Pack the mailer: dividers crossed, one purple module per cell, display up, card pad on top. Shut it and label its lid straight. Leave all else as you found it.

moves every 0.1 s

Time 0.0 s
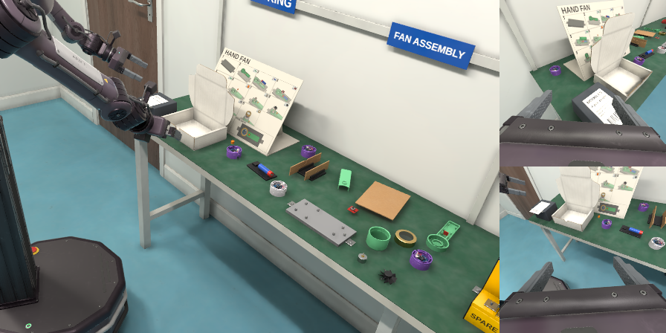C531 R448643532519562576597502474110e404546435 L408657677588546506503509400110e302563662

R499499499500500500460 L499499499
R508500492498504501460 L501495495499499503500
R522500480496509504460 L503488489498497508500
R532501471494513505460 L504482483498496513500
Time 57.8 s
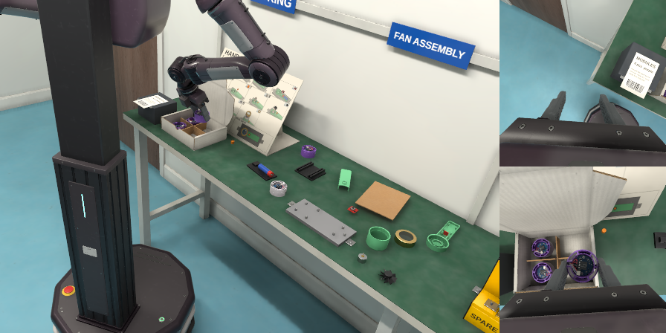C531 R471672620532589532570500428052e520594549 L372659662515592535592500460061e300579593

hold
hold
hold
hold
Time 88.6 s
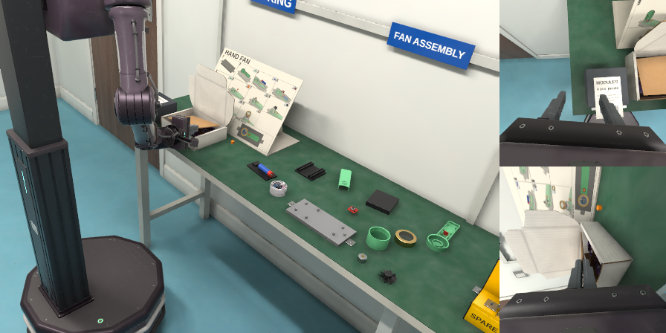C531 R466681614542524587497597474002e440609500 L406660677531592522559500419060e309579653

hold
hold
hold
R500500499498500501500 L502499498498497500500
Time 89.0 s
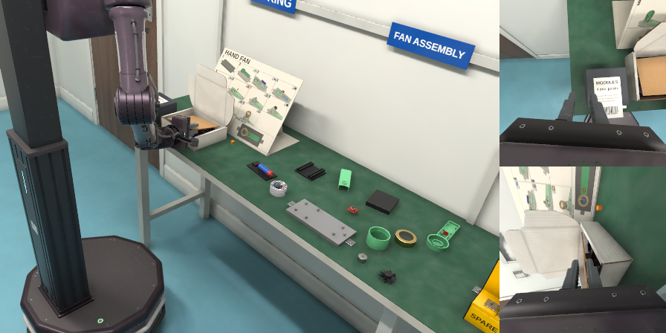C531 R466681614542525587497597474014e440609500 L406660677531593522559500419026e309579653

R500502499494500503500 L507498498494492499500
R500504499490500505500 L511498499491489498500
R500504500486501507500 L513498498490487498500
R501504499485501508500 L514498497489486498500
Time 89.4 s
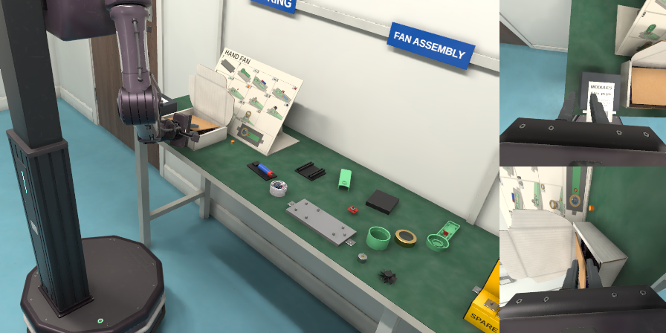C531 R466682614540537584492592463014e443607498 L409659677530594517569490428026e314585653

R500504499485500508500 L514498497488486498500
R498502497487499507500 L514497498489486499500
R497498494491500505500 L514497498489486499500
R496494490495500503500 L514498498489486498500
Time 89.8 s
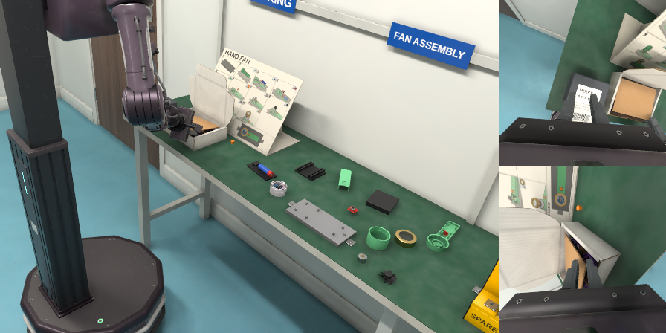C531 R466683613535559572482580443014e446606496 L416659677531595505583476450026e323591653

R493490487 L514498497489486498500
R492486482 L515497497489486498500
R490480478e505486479 L515496498489486498500e516501507
R499476476499501504500e513481476 L514497498489486498500e513496511
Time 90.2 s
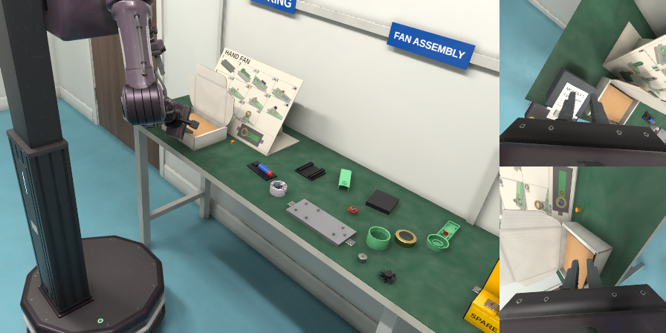C531 R462677605534561571481579442014e448601488 L423658676534594496591466475026e330594654

R517474478496502510500 L514497499489486498500e511496510
R532474483494502514500 L514497499488486500500e514497509
R539476487493503515500 L514497498488486502500e517494512
R541477488492503516500 L514498498488487503500e518491515
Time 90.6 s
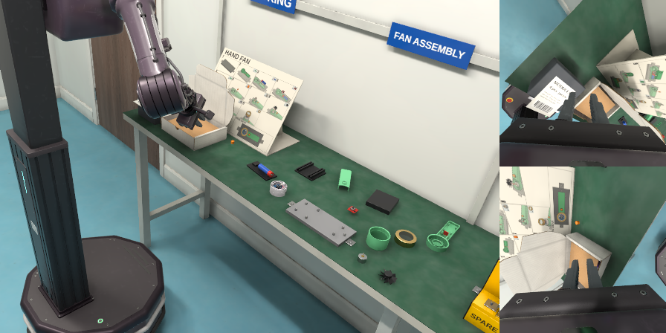C531 R474666598525572564465569436014e461590480 L430657676537592487593463502026e336592658

R540476488492502516500 L513498499488487504500e519490515
R537477491493502516500 L512497498488487504500e519490513
R534479495492503516500 L512496497488487504500e518490512
R529482502491504515500 L513497498489487504500e518490511
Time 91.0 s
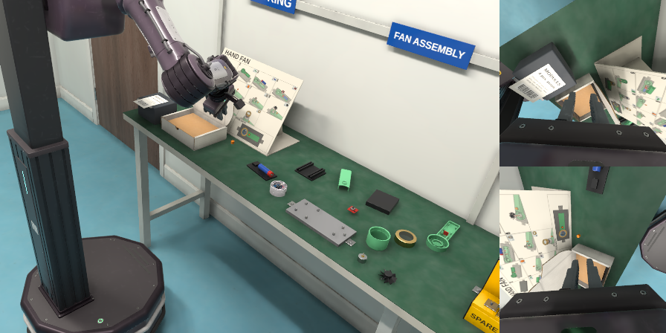C531 R491656595508584554448550430014e474583483 L436656676535591477592471527026e343587665

R524484511491504515500 L513497499489487503500e518490510
R517487522491504515500 L513497499488487503500e519492507
R509491533490504515500e527511565 L513497499488487504500e520496504
R503494541489504515500e532498571 L513497498488487504500e520495504
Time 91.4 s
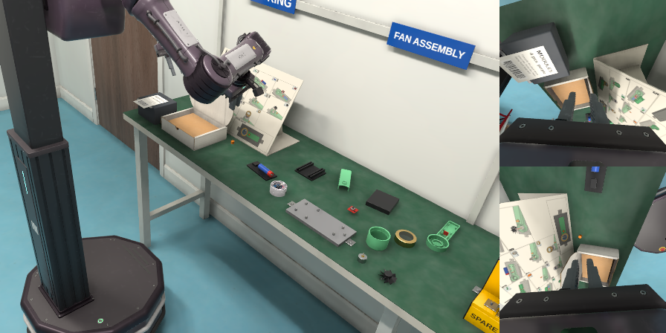C531 R499651604492591541435526429014e483589505 L442655676536588468585483550026e351584668

R500495544489504514500e531486573 L514497498488487503500e519496502
R499495541490503511500e524480567 L513496499489487503500e518497501
R499495533492502509500e517478555 L511497498490488503500e517496502
R499495521495502506500e510483538 L507497498493492502500e513495502
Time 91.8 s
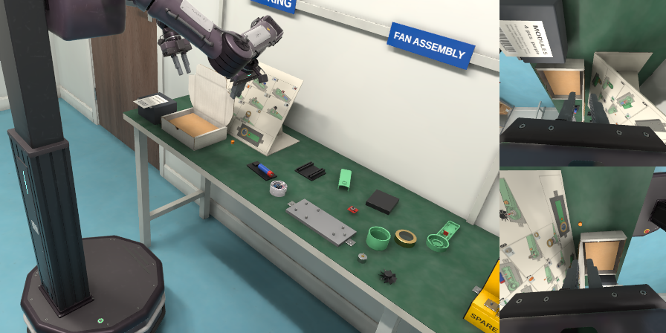C531 R499650622477593527429502430014e493581533 L449654676539583460574497567026e357583669

R499496508 L502497498497497501500
L500498497499499500500
hold
hold
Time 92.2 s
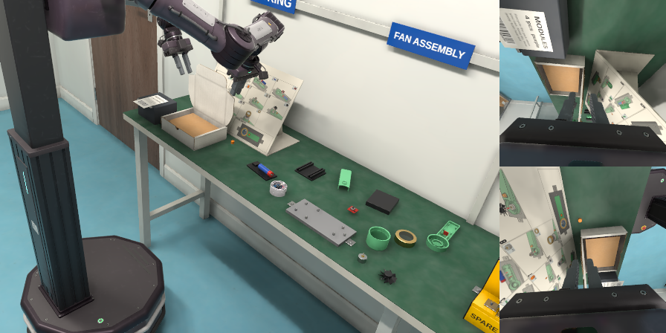C531 R499649624475594525428500430014e494579537 L449654675540582459572500570026e358582670

hold
R500500500
hold
hold
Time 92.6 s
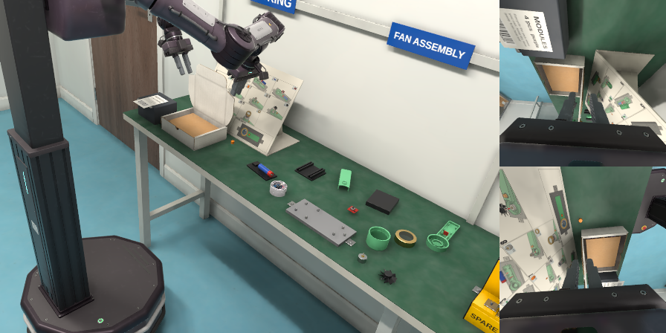C531 R499649625475593525428500430014e494579537 L450654676540582459572500570026e358582670

R499499499
hold
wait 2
R496511503e501497506 L504510494
R493523506e499499509 L509520488
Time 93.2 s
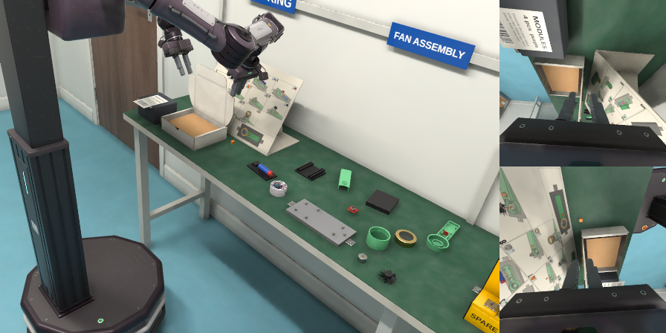C531 R498651625475593525428500430014e494579538 L450656675540582459572500570026e359583669

R493526506 L510523487
R493523506 L509519489
R495513503 L505511492
hold
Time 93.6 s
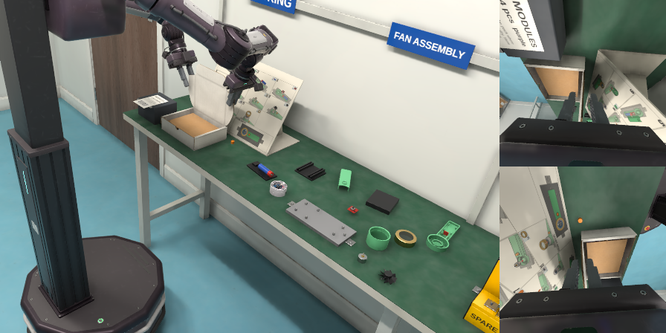C531 R496661628475593525428500430014e492581541 L455664671540582459572500570026e364586666

hold
hold
R499500499
hold
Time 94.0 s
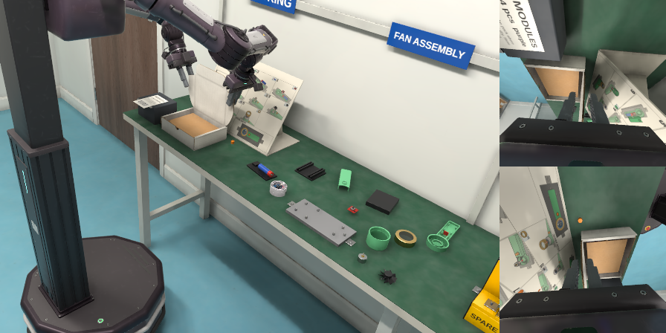C531 R496661628475594526428500430014e492581541 L454664671540582459572500570026e364586666

R499499499
L499498499
hold
hold
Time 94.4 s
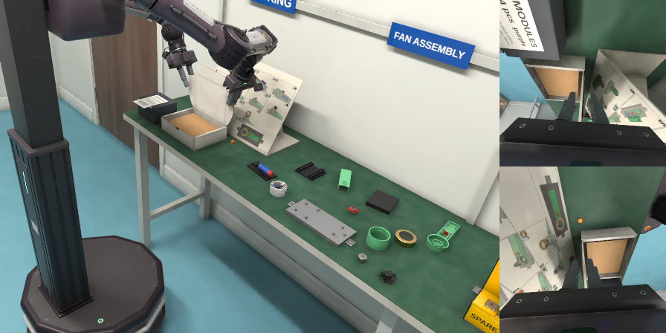C531 R496661628475593526428500430014e492581541 L454664671540582459572500570026e363586666

hold
R499499499501500500486 L500499499500500500474
hold
hold
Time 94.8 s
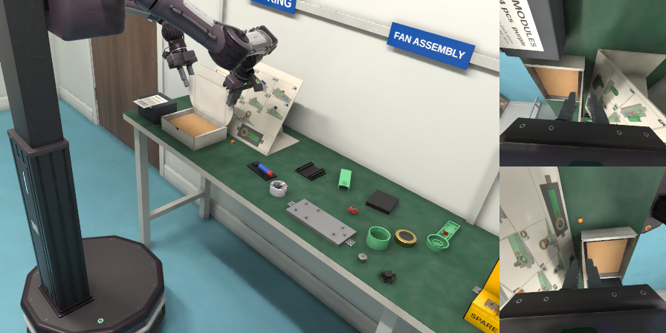C531 R496661628475593526428501430014e492581540 L455664671540582459572500570026e364585666

hold
hold
hold
hold
hold
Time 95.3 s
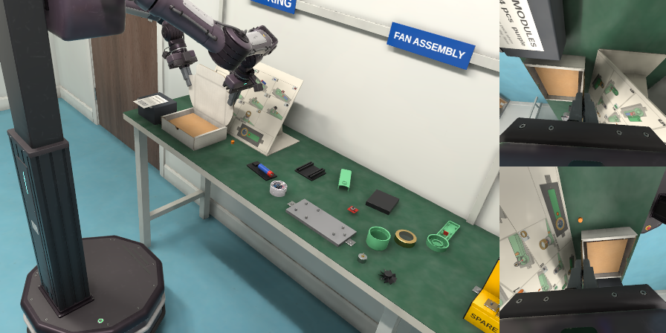C531 R496661628475593526428501430002e492581540 L455664671540582459572500570002e364585666

R498499499500504500500 L498499498500496500500
R497499498500511500500 L497499497500489500500
R496499497500516500500 L496499495500485500500
R495499496500517500500 L496499495500483500500
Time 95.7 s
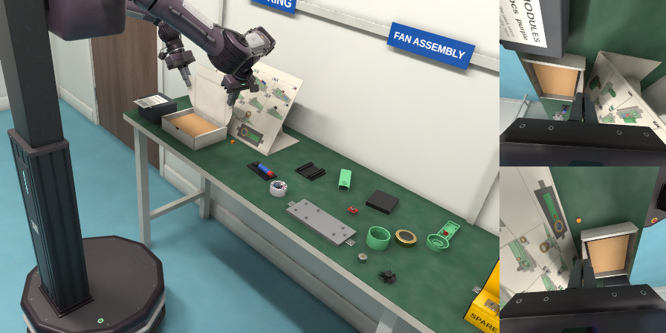C531 R495661627479593529419500442002e491583536 L454664670545582465561500579002e356588665

R495499497500517500500 L497500495500483500500
R496500498500517500500 L498500496500483500500
R496500499500518500500 L498500496500483501500
R496500498500518500500 L498499495500483501500
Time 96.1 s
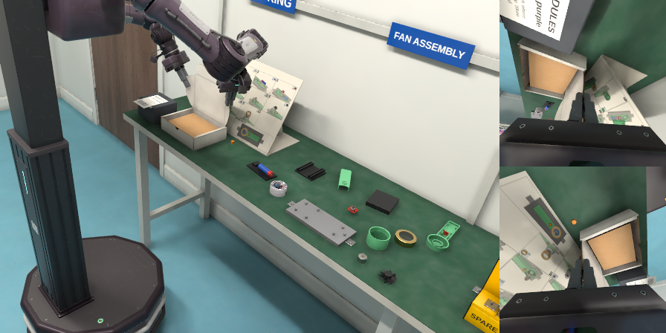C531 R494661627487593533408500462002e490586530 L453664669552582476542500591002e346592661

R496499498500517500500 L498499495500482500500
R495499499500517500500 L498499495500482500500
R495500499500517500500 L499499495500483500500
R495500499500517500500 L499500495500483500500
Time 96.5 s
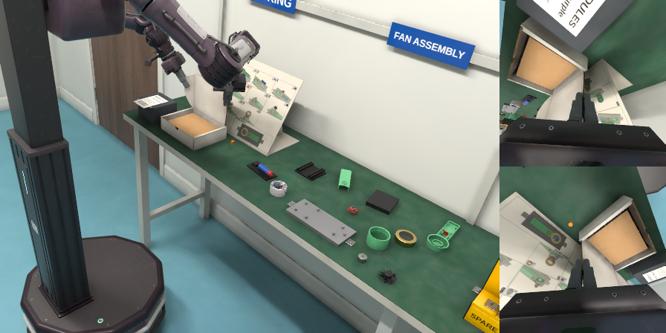C531 R492660626497593536400500491002e487589526 L452664667557582493512500599002e339595656

R495500499500517500500 L500500495501483500500
R495500499501517499500 L499500494501484499500
R494500499502517499500 L499500494501484498500
R493500498502517499500 L499500493502483498500
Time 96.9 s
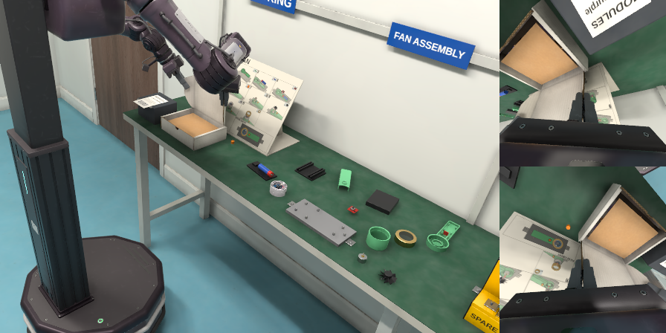C531 R490661626508593537402501517002e484592524 L452664665558581509486499599002e335598651

R493500498503516498500 L499500493502483497500
R493501499504516497500 L499501493502484496500
R493502498505516497500 L498502493503485495500
R492502498505516497500 L498501492503485495500
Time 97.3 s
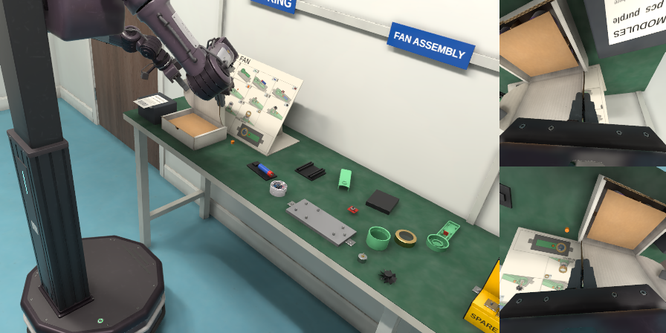C531 R487661625521590538409503542002e480595520 L452664662558577527461497592002e332601645

R492502498506515497500 L498502492503485494500
R491503497507514496500 L498503492504486492500
R490504496509513494500 L497504491505487491500
R490504496509512494500 L496504491505488490500
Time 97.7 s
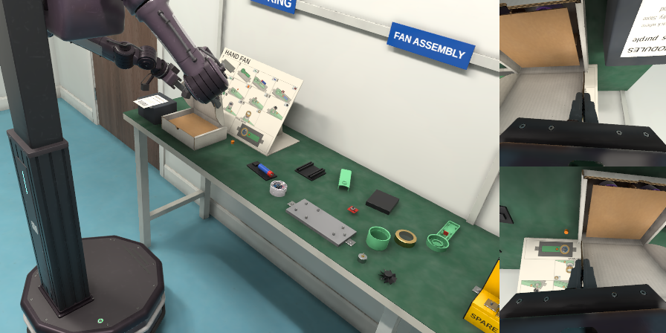C531 R484662624536584541422503562002e480595516 L450666659558568545441497581002e333604640

R490505496510510494500 L496505491505489490500e511509487
R489507495511509492500 L496506491507491488500
R489509494512507491500 L495508491508494487500
R490510493512504490500e508495531 L494508492509496488500
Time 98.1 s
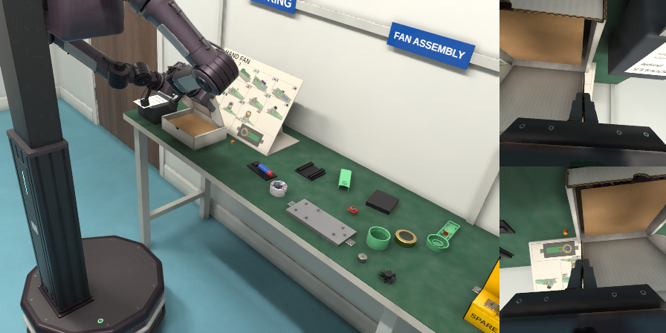C531 R479665622551571548432499573002e486591522 L448668655561552560429501571002e337608633

R490511492511502489500e500501535 L494509493511498488500
R491512492511500488500 L494510493511500488500
R492513493511500487500 L493510494511500488500
R493513494511500488500e471525514 L494510495511499488500
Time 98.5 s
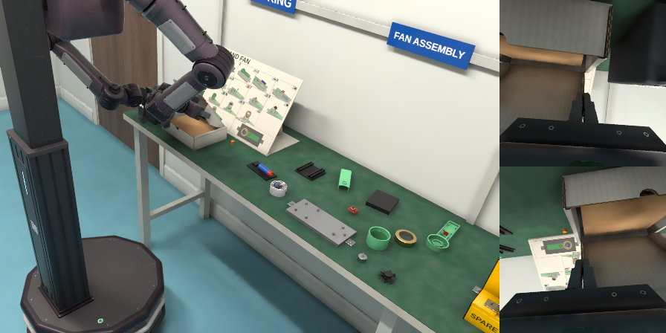C531 R476670618563551559433498574002e481594535 L446673652568528568429502570002e341611624

R494509495508500490500e473522504 L495508495509500491500
R497504497504500495500
hold
hold
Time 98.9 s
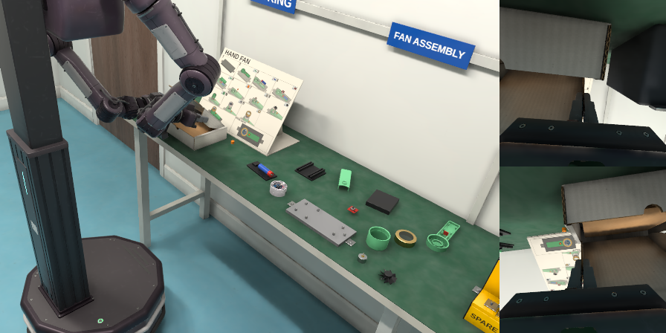C531 R475673617567541563433497574002e475600536 L445675651570517570429502570002e345613620

hold
R499500500500500500532
hold
hold
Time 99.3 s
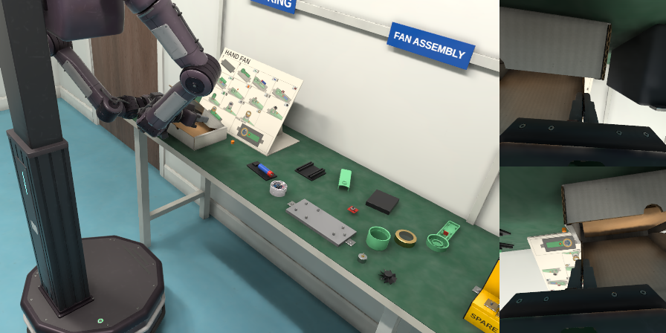C531 R475673617566541562433497574002e475600536 L445675651570517570429502570002e345613620

hold
hold
hold
hold
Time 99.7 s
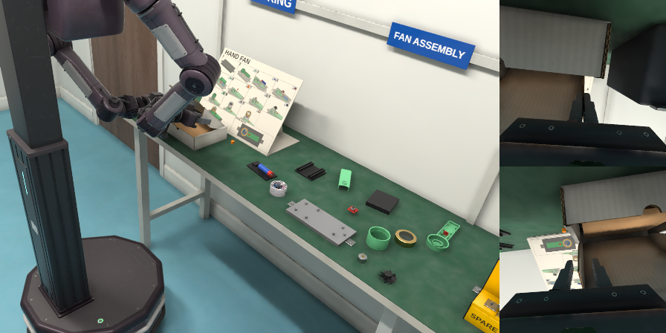C531 R475673617566541562433497574034e475600536 L445675651570518570429502570002e345613620

hold
R494496495e497503495
R485491487e492507486
R475485480499499499500e483513468
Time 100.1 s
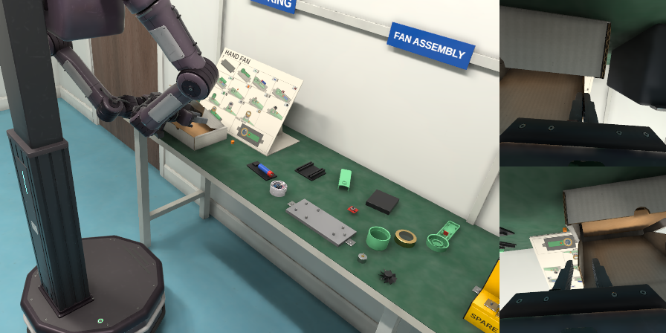C531 R470670613566541563432497573034e473601533 L445675651570518570429502570002e345613620

R470480476497498499500e472516450
R473477477494497497500e473511451
R481477486490494496500e485502468
R487480496487491495500e496498481
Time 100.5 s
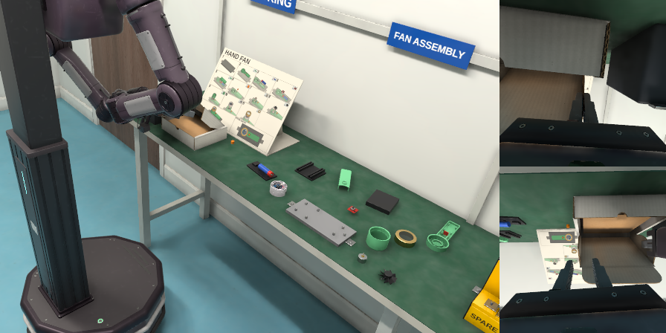C531 R460661605563546562427509568034e464605514 L444675651569517570429502570002e345613620

R492483501486491495500e498498488
R494484502486491496500e497499490
R493484503486491496500e495500492
R493485502486491495500e493502494
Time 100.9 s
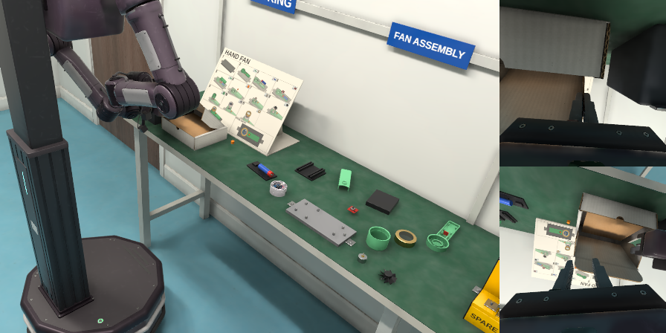C531 R457654606559555559420528553034e463605509 L445675651570518570429502570002e345613620

R495485503486490495500e492503496
R496486504486490496500e491503497
R497488505487490496500e490504499
R498490506487490496500e489505502
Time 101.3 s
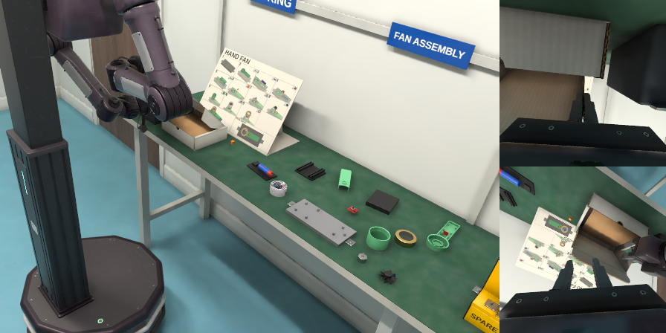C531 R456649608554562556416541535034e459606508 L445675651570518570429502570002e345613620

R499491507487489496500e488505504
R500492509487489496500e489505505
R501493509487489496500e489506508
R502495510487488497500e492505510
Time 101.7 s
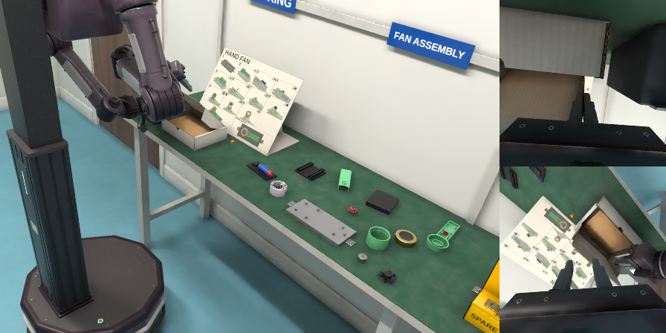C531 R456645613549571551415552508034e454609510 L445675651570518570429502570002e345613620

R503497511488488497500
R505498512488488497500
R506498513488487497500
R506500513488487498500
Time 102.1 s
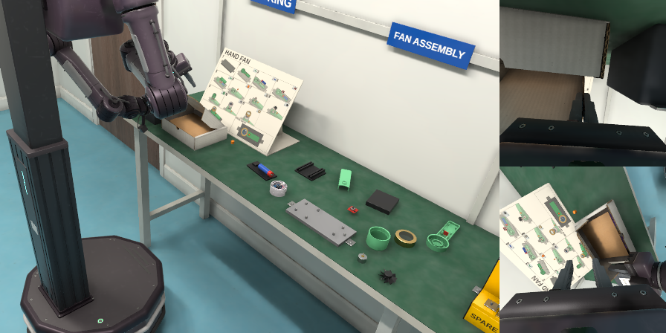C531 R459645619543578546419555481034e455610517 L445675651570518570429502570002e345613620

R506501513489488498500
R507500514489487498500
R506500514489487498500
R506501513488487498500
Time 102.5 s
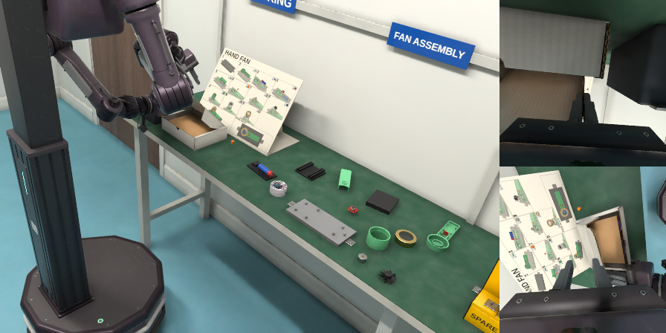C531 R462646625537584539427553456034e458609523 L445675651570518570429502570002e345613620

R506501513489487498500
R503503509490489499500
R497508502492493501500
R493512496495496502500
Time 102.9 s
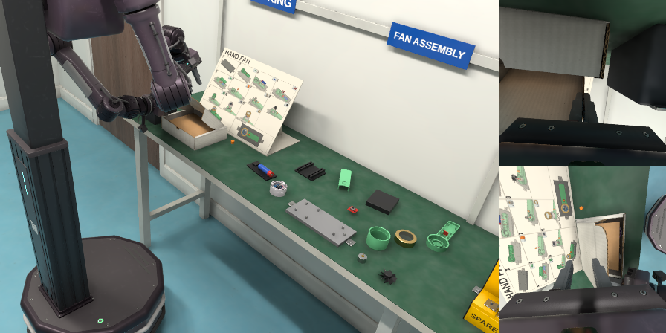C531 R462649628533589531435545439034e456610528 L445675651569518570429502570002e345613620

R489516490497498502500
R488518489497500503500
R491521491496500504500
R495523495496500504500
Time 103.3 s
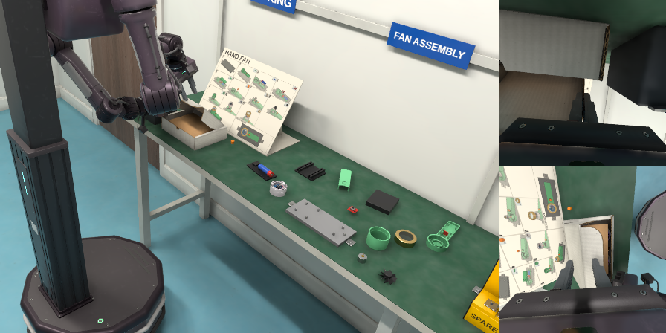C531 R459655625529592528434540437033e450612525 L444675651570516570429502570002e346613619

R499524500495500505500
R504523504495500505500
R508519507497500504500
R508514507498500502500
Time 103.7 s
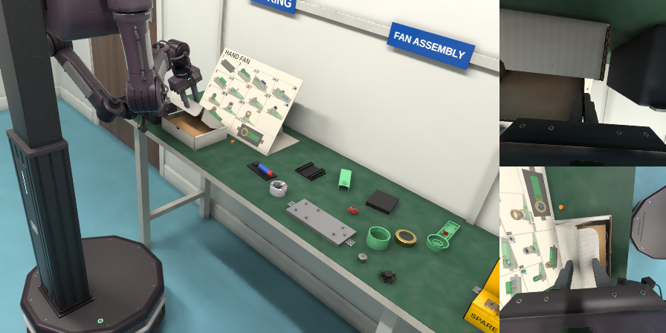C531 R461664627522595522432531434034e440614528 L445675651570517570429502570002e346613619

hold
R503502501500501500500
R502501500501501500497
R502501500501501500509
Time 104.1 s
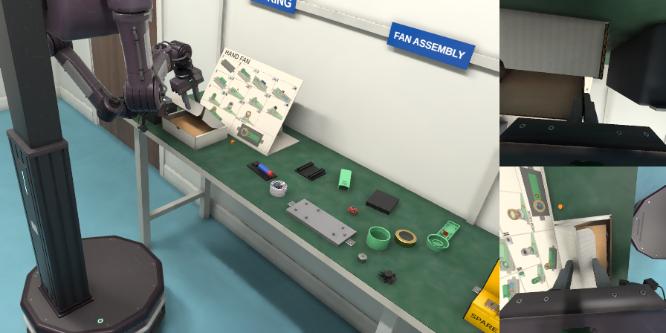C531 R462665628521595521431530434035e438614530 L445675652569518570429502570002e345613620

R501500499
R501500499500500499500
hold
hold
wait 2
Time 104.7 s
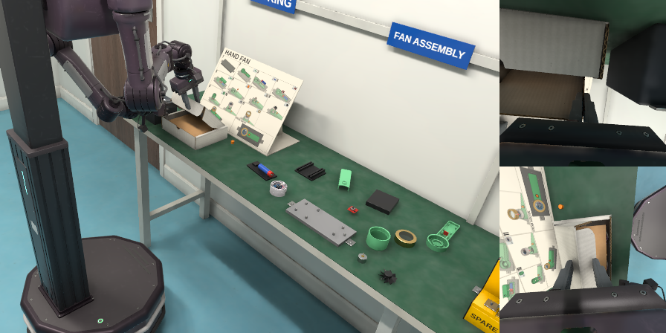C531 R462665628521596521432530433035e438614530 L445675652569518570428502570002e346613620

R501500500501501499490 L500499498500500499512
hold
hold
hold
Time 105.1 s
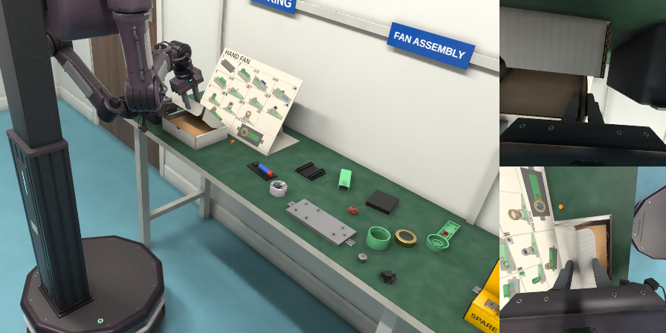C531 R462665628522595521431530434034e438614530 L445675652569518570428502570014e346613619

hold
hold
L496498496
R500501499500501500497 L489496489
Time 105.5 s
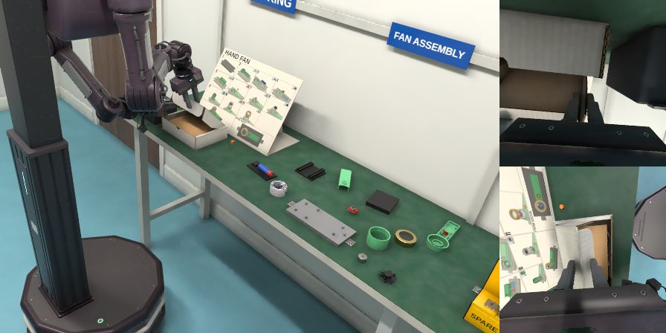C531 R462665628522595521432531434027e439614530 L443675650569517570428502570014e345613619

L481494482
L473491478
L468487480e467494494
L466483486e460491492
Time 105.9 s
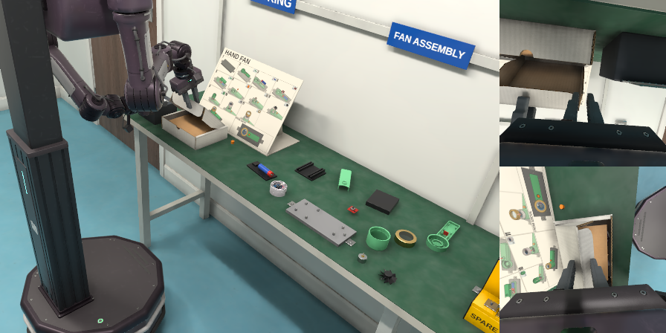C531 R462665628522595521431531434026e439614530 L432670641569518570429502570014e335611617

R500503498501500499500 L468482492e463489493
R498506496504500496500 L475484495e471489494
R496511494507500492500e493500484 L484489497e481492494
R494515493509501490500
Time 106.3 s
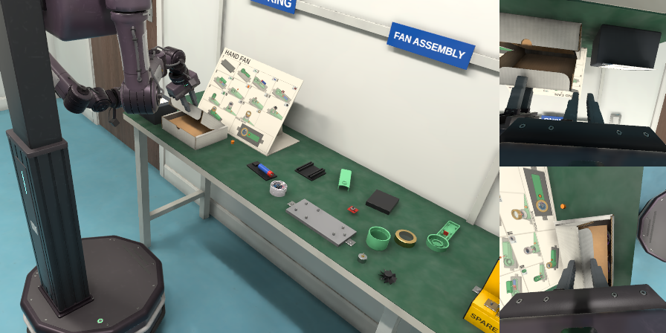C531 R460668627530591529435541437026e437614526 L422664639569518570429502570014e321607614

R494516493510501488500 L499499499
R495517493511500487500
R495517494512500488500
R495517494511501488500
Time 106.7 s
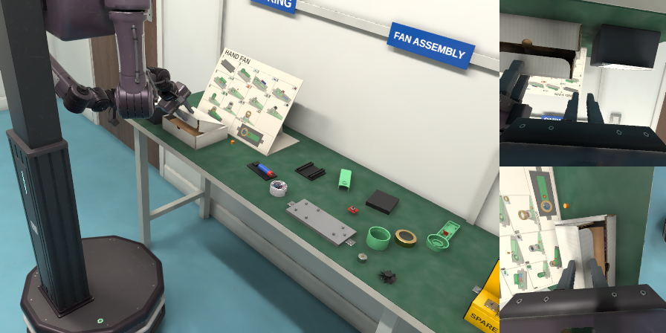C531 R458675625543580542443560445026e435614517 L422664639569517570429502570014e321607613

R496516495510500489500
R497513496508500491500
R498508497506500494500
hold
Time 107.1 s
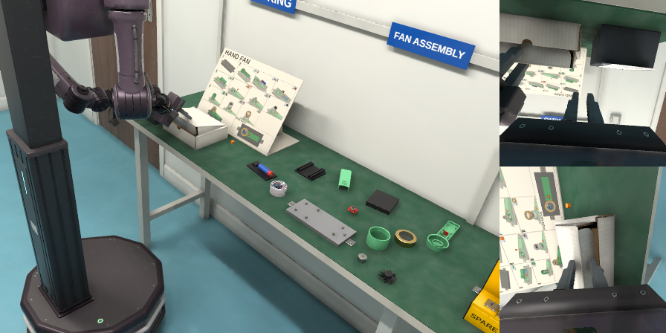C531 R457681623553567552452575454026e434613516 L422664639569517570429502570014e321607613

hold
hold
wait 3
R500499498
hold
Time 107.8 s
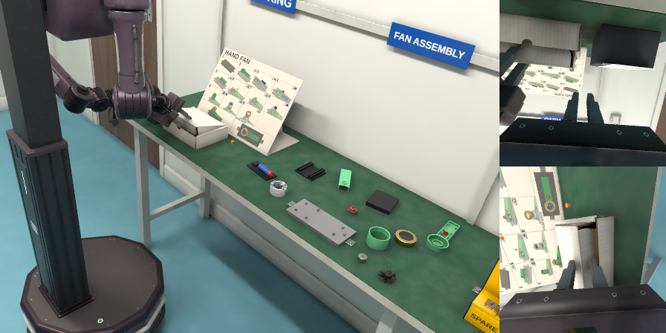C531 R457680623553567552452574454026e434613515 L422664639569517570429502570014e321607613

hold
hold
hold
hold
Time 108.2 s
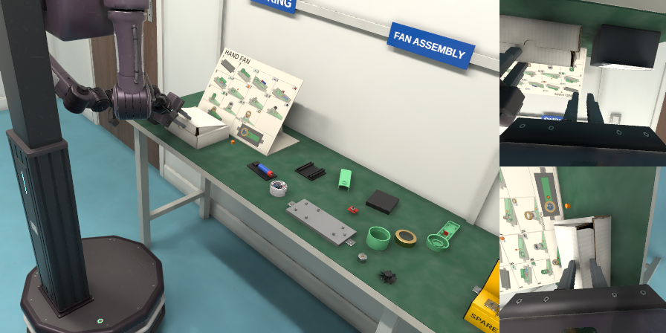C531 R457680623553567552452574454024e434613515 L422664639569517570429502570014e321607613

hold
R500500500497500503506 L497499501504503503516
R500500500494500507500 L494499503509506507500
R499501499491500509500 L491499504512508509500
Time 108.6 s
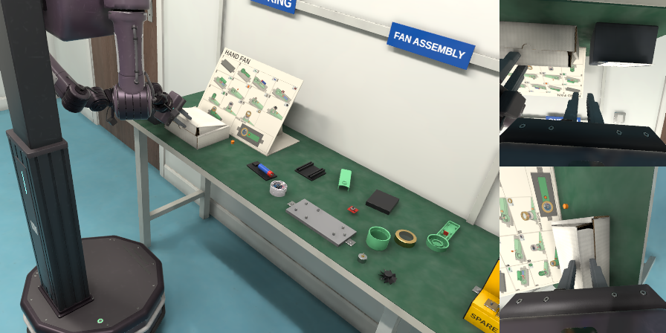C531 R457680623550572548448570450024e434613516 L421664640571517568432494573018e320606616

R498501499490500511500 L490498504512509510500
R498500499489500512500 L490498505513509510500
R499499499489500512500 L491499505513508510500
R499500498489500512500 L491499504513508510500
